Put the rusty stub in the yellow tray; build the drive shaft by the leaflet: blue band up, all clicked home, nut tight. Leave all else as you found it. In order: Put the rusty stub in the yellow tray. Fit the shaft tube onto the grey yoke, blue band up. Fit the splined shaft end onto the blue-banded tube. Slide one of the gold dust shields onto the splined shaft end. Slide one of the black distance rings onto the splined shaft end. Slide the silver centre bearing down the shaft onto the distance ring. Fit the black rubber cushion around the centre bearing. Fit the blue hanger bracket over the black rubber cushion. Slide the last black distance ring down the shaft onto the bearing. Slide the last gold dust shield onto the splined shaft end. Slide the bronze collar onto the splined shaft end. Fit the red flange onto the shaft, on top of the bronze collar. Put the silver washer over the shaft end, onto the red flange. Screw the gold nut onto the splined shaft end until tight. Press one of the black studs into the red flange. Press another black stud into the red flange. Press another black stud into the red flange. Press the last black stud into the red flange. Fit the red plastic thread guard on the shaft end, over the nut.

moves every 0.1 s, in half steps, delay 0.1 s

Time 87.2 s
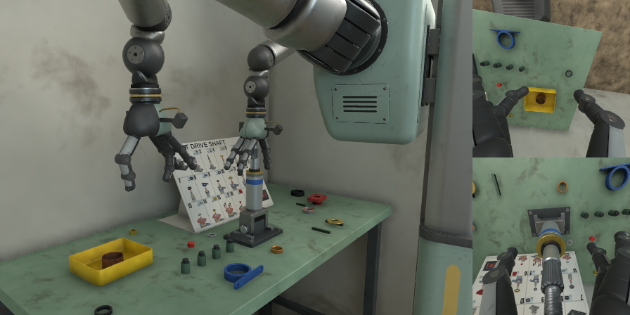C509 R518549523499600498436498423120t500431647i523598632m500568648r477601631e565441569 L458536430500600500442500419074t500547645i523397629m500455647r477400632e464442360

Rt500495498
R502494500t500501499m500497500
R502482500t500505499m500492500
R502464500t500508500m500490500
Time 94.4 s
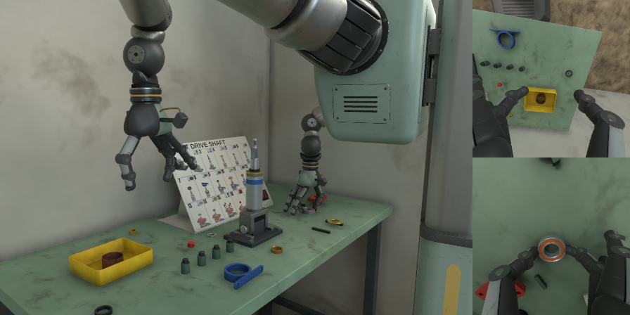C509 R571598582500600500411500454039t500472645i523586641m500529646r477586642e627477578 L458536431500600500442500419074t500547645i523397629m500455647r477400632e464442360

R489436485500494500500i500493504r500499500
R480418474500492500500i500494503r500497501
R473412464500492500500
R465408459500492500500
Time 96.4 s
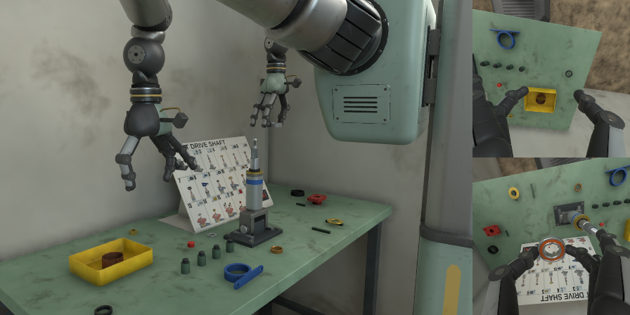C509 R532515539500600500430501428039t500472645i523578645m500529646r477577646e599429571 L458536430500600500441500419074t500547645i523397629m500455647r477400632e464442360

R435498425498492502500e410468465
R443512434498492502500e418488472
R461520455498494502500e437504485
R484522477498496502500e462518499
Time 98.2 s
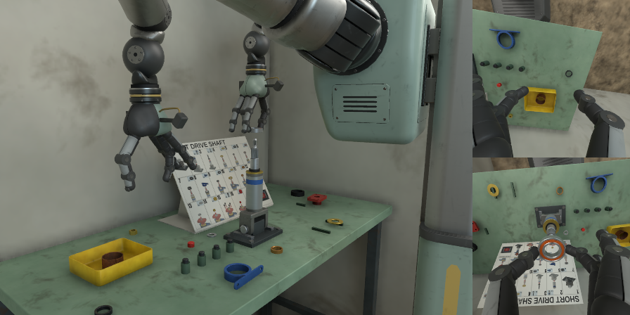C509 R517519523500600500436500423039t500472645i523578645m500529646r477577646e576422563 L458536430500600500442500419074t500547645i523397629m500455647r477400632e464442360

R502558502
R502570500
R502562500
R502544500e482520503
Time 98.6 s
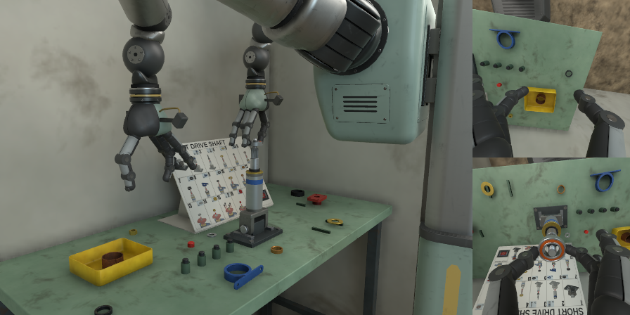C509 R518531523500600500436500423039t500472645i523578645m500529646r477577646e571429566 L458536430500600500442500419074t500547645i523397629m500455647r477400632e464442360

R504522498
hold
hold
hold
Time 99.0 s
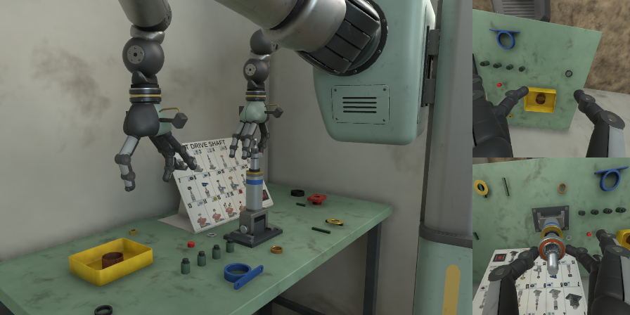C509 R518537523500600500436500423039t500472645i523578645m500529646r477577646e569431566 L458536430500600500441500419074t500547645i523397629m500455647r477400632e464442360

R502502500
R502506500
R502506498
R502506498
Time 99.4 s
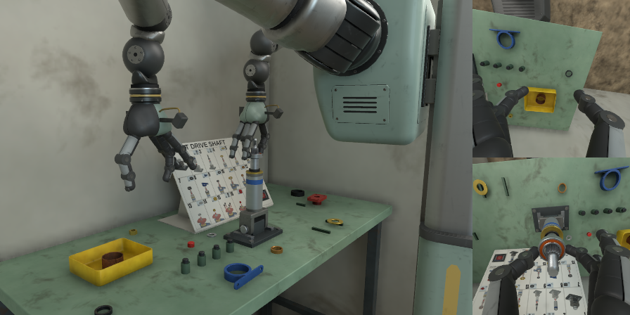C509 R518538523500600500436500423039t500472645i523578645m500529646r477577646e569432566 L458536430500600500442500419074t500547645i523397629m500455647r477400632e464442360

hold
R502504500
R502508500
R502514500
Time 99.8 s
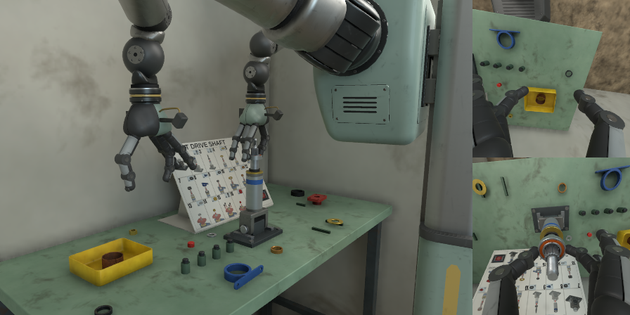C509 R518539523500600500436500423039t500472645i523578645m500529646r477577646e568433566 L458536430500600500442500419074t500547645i523397629m500455647r477400632e464442360

R502520500
R502524500
R502522500
R502516500502500502500
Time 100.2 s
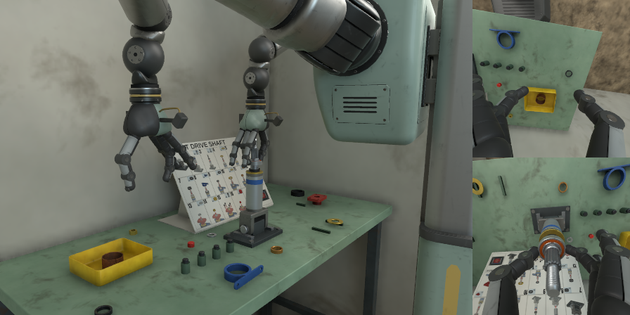C509 R518543523500600500436500423039t500472645i523578645m500529646r477577646e566435567 L458536430500600500442500419074t500547645i523397629m500455647r477400632e464442360

R502510500
hold
hold
Rt500513497m500479494
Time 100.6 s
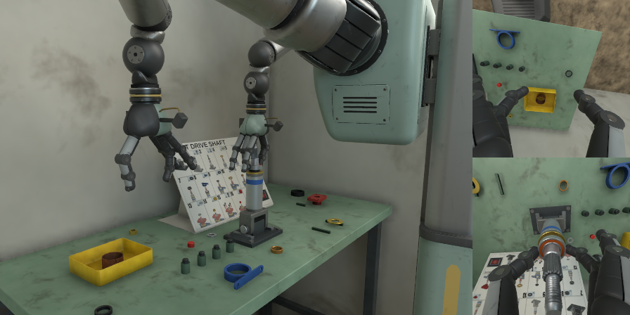C509 R518546523499600500436500423039t500472645i523578645m500529646r477577646e565437567 L458536430500600500442500419074t500547645i523397629m500455647r477400632e464442360

Rt500504499m500493499
Rt500499500m500500501
Rm500501500
Rt500499500
Rm500500499
Rt500497500m500502500
Rt500497500m500503500
Rt500497500
Rt500497500i500508496m500501500r500508496
R504496498t500497500i500514492r500514492
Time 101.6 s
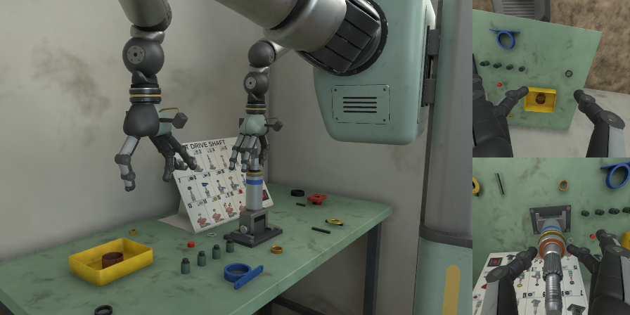C509 R518546523499600500436500423048t500467645i523578645m500534647r477577646e565437567 L458536430500600500442500419074t500547645i523397629m500455647r477400632e464442360

R502486498t500496500i500517490m500502500r500519488
R502472500i500513491r500517488
R502444500i500512491e521468493
R502420498t500498500i500508493r500507495e533454492
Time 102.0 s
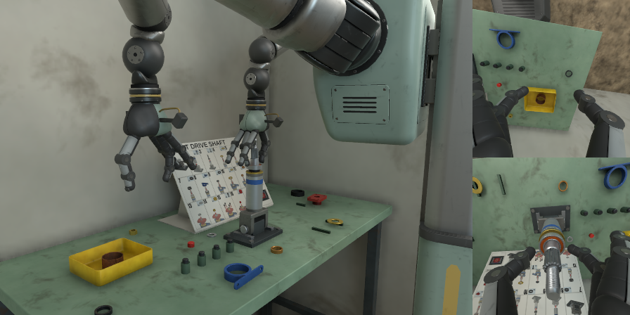C509 R518540523499600500436500423053t500464645i523596634m500535647r477598633e568433567 L458536430500600500442500419074t500547645i523397629m500455647r477400632e464442360

R504402498t500495500i500506495m500504500r500504497e539450487
R506396502t500494500m500506500r500503498e543452487
R511406517i500502499e549460492
R517424537498498498500e556474500
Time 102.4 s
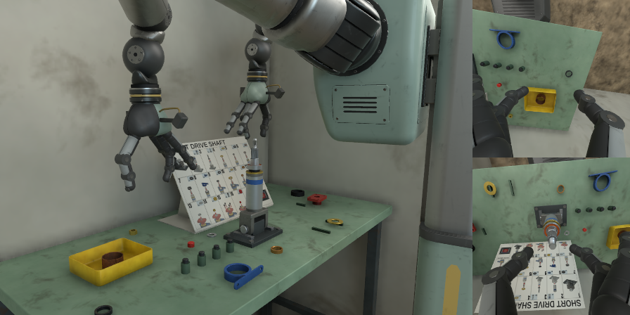C509 R518519525499600501436500423062t500459645i523602629m500540647r477603629e578423564 L458536430500600500442500419074t500547645i523397629m500455647r477400632e464442360

R529448564t500498500
R540474585500498500500
R545496596502498500500
R545514598502498498500e560530524
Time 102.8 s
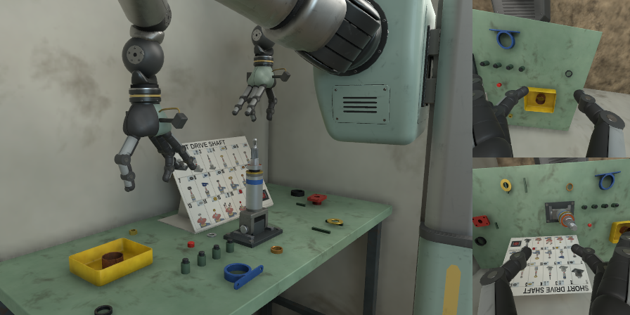C509 R525512539499600499437499422065t500458645i523603629m500541646r477603629e590423567 L458536430500600500442500419074t500547645i523397629m500455647r477400632e464442360

R541528591502498498500e553534522
R542540589502498500500e549542522
R540548585502498500500e543546521
R540554583502498498500e537546519
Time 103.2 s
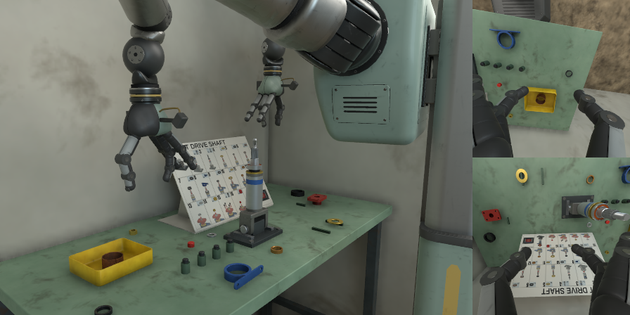C509 R534519559499600499438499421065t500458645i523603629m500541646r477603629e604432573 L458536430500600500442500419074t500547645i523397629m500455647r477400632e464442360

R538560579502498498500e531544516
R536562579502498500500e529544514
R534562577502498500500e527542512
R535560575502496500500
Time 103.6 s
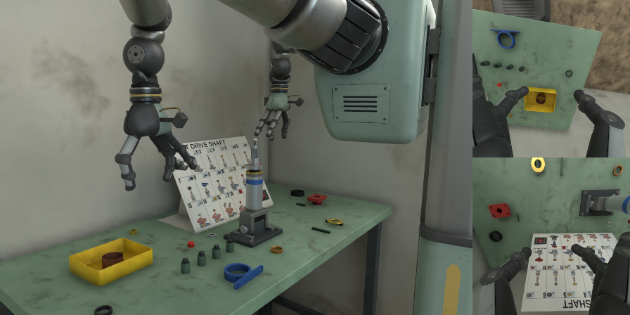C509 R542532577500600499440499420065t500458645i523603629m500541646r477603629e612442576 L458536430500600500441500419074t500547645i523397629m500455647r477400632e464442360

R536560577e521550510
R536560577502498500500e519554509
R536562577502498500500e516548507
R534560577e508542507
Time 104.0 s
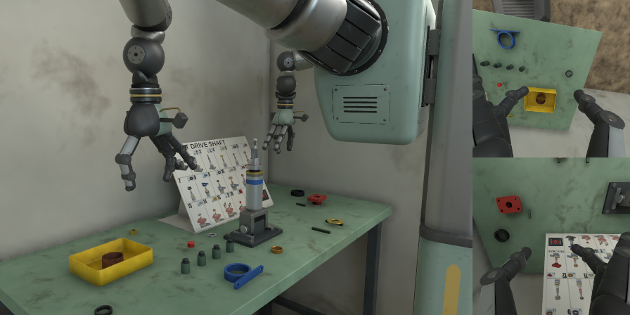C509 R549546594500600499442499419065t500458645i523603629m500541646r477603629e618453578 L458536431500600500442500419074t500547645i523397629m500455647r477400632e464442360

R535560575502498500500e502540506
R537560575502498500500e494534506
R535560575502498500500e492530505
R534560577502498500500e483530507
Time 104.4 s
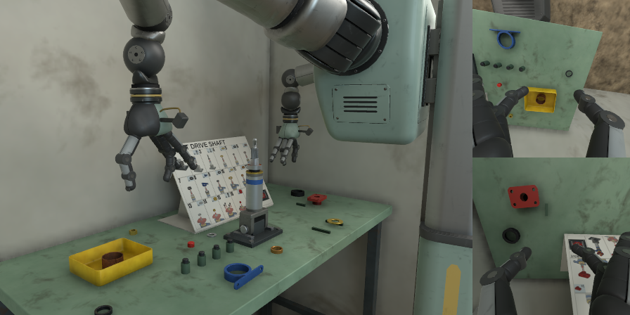C509 R558561613500600499443499418065t500458645i523603629m500541646r477603629e618463580 L458536431500600500442500419074t500547645i523397629m500455647r477400632e464442360

R536560577502498500500e475530508
R535558575502496500500e465530507
R535560575e455532509
R533560575e446540504
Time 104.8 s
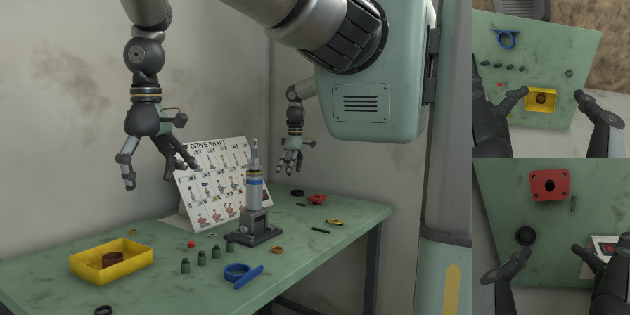C509 R565574628500600499445500416065t500458645i523603629m500541646r477603629e613468581 L458536431500600500442500419074t500547645i523397629m500455647r477400632e464442360

R531554568502498502500e444544504
R528546556e442546502
R519532538e452536500
R511516521
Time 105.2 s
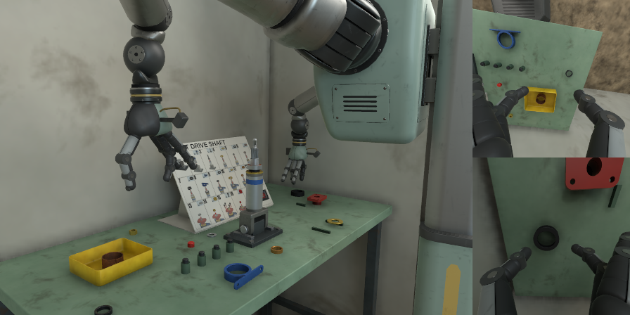C509 R571585643500600499446499416065t500458645i523603629m500541646r477603629e601478582 L458536431500600500441500419074t500547645i523397629m500455647r477400632e464442360

R503504508
R502498500
hold
hold
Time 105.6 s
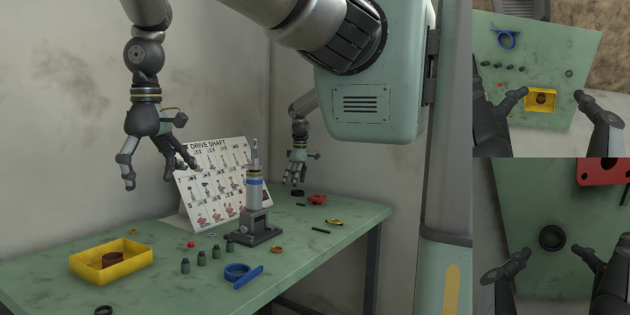C509 R572587645500600500446500416065t500458645i523603629m500541646r477603629e598480582 L458536431500600500441500419074t500547645i523397629m500455647r477400632e464442360

hold
hold
R498496496
R498494494
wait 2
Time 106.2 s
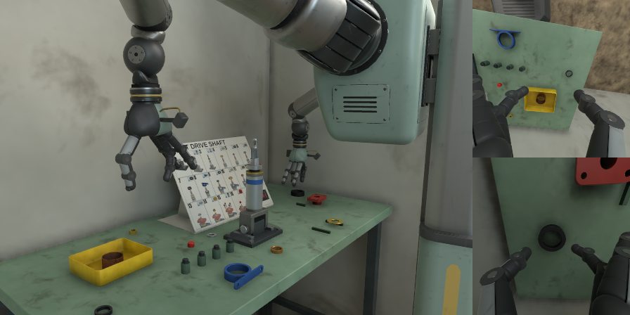C509 R572587644500600500446500416065t500458645i523603629m500541646r477603629e598480582 L458536431500600500442500419074t500547645i523397629m500455647r477400632e464442360

hold
R500512496
R500526496
R498538496
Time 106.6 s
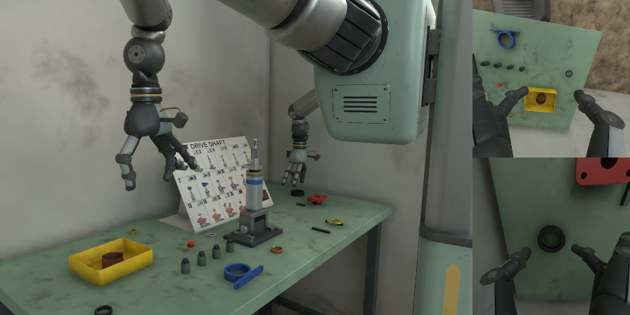C509 R572589644500600500446500416065t500458645i523603629m500541646r477603629e598481582 L458536431500600500442500419074t500547645i523397629m500455647r477400632e464442360

R500544496
R500536496
R502524498
hold
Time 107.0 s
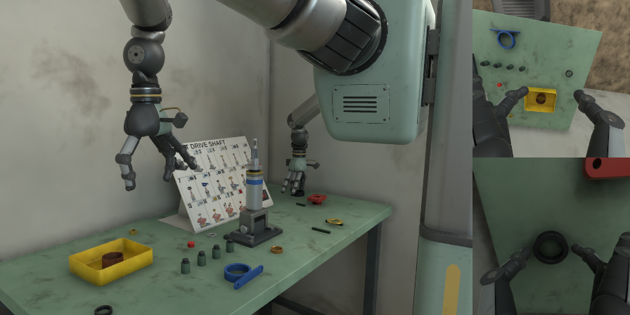C509 R571597644500600500446500416065t500458645i523603629m500541646r477603629e593487580 L458536431500600500442500419074t500547645i523397629m500455647r477400632e464442360

R502500496
hold
Rt500502500m500498500
Rt500505500m500495500
hold
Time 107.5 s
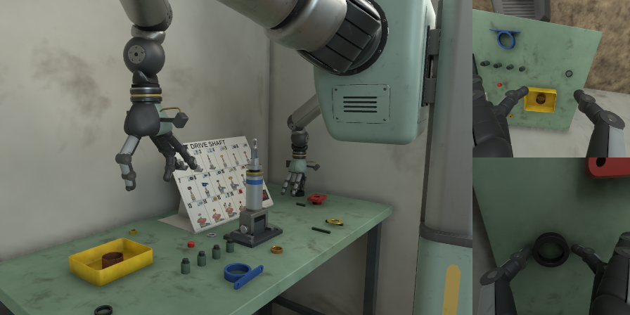C509 R571598644500600500446500416064t500458645i523603629m500540647r477603629e593488580 L458536431500600500442500419074t500547645i523397629m500455647r477400632e464442360

Rt500505500m500495500
Rt500505500m500495500
Rt500505500m500495500
Rt500501500m500498500
Rt500502499i500498502m500495499r500498502
